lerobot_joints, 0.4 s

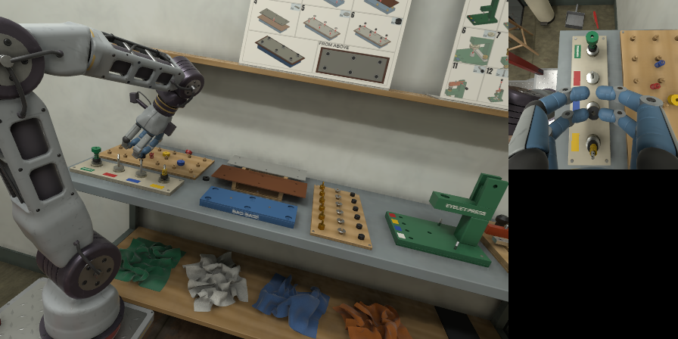R joints 21 -20 120 28 92 -24, 544 28 73, 0 51 -86, 100 1 0, 7, tips 18 -12 130, 18 11 130, -18 15 132, -18 -14 132. Torso joints 52. Base. Camera -172 -417 379, 92 14 -36, 21 -97 15
{"j1.pos": 21.3, "j2.pos": -19.7, "j3.pos": 119.7, "j4.pos": 28.1, "j5.pos": 92.0, "j6.pos": -24.1, "grip.pos": 6, "thumb_x.pos": 18.4, "thumb_y.pos": -11.7, "thumb_z.pos": 130.5, "index_x.pos": 18.4, "index_y.pos": 11.5, "index_z.pos": 130.3, "middle_x.pos": -18.4, "middle_y.pos": 14.7, "middle_z.pos": 131.9, "ring_x.pos": -18.4, "ring_y.pos": -14.5, "ring_z.pos": 132.1, "t1.pos": 52.2, "forward.pos": 0.0, "left.pos": 0.0, "turn_left.pos": 0.0}

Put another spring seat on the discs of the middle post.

{"j1.pos": 21.2, "j2.pos": -19.8, "j3.pos": 120.1, "j4.pos": 28.0, "j5.pos": 91.7, "j6.pos": -23.8, "grip.pos": 6, "thumb_x.pos": 18.4, "thumb_y.pos": -11.6, "thumb_z.pos": 130.5, "index_x.pos": 18.4, "index_y.pos": 11.8, "index_z.pos": 130.5, "middle_x.pos": -18.4, "middle_y.pos": 5.7, "middle_z.pos": 127.0, "ring_x.pos": -18.4, "ring_y.pos": -6.0, "ring_z.pos": 127.0, "t1.pos": 52.2, "forward.pos": -0.1, "left.pos": -0.2, "turn_left.pos": 0.0}
